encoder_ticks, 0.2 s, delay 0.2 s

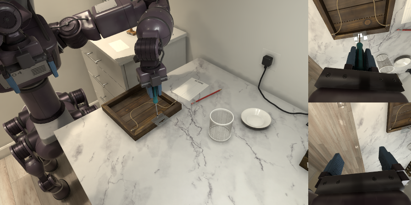R joints 130 43 -49 108 -73 115 -80, 582 14 360, 0 0 -100, 0 100 0, 94. L joints 100 97 -59 118 97 -86 31, 649 346 170, 1 0 -100, 27 96 1, 22. Torso joints 76. Camera 1215 4 694, -65 39 -66, 58 81 -10
3527,2532,1492,3275,1217,3359,1134,94,3183,3155,1374,3386,3155,1070,2403,22,76

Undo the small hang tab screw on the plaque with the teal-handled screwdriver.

3529,2532,1493,3274,1217,3360,1134,94,3193,3158,1358,3384,3158,1079,2994,0,76
